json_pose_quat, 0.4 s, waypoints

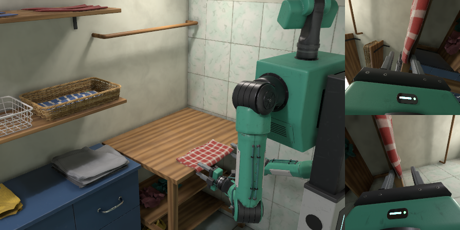R 521 -187 6, 98 14 14, -14 -3 99, 48. L 481 95 3, 98 15 14, 14 1 -99, 48. Base. Camera -572 1099 894, 73 -57 -38, -62 -78 0
{"right": {"position": [0.521, -0.187, 0.006], "rotation": [0.491, 0.430, 0.493, 0.575], "gripper": 0.048}, "left": {"position": [0.481, 0.095, 0.003], "rotation": [0.571, -0.501, 0.425, -0.492], "gripper": 0.048}, "base": [0.000, 0.000, 0.000]}

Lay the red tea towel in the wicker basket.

{"right": {"position": [0.521, -0.187, 0.011], "rotation": [0.482, 0.440, 0.506, 0.564], "gripper": 0.032}, "left": {"position": [0.481, 0.095, 0.008], "rotation": [0.561, -0.513, 0.435, -0.483], "gripper": 0.032}}
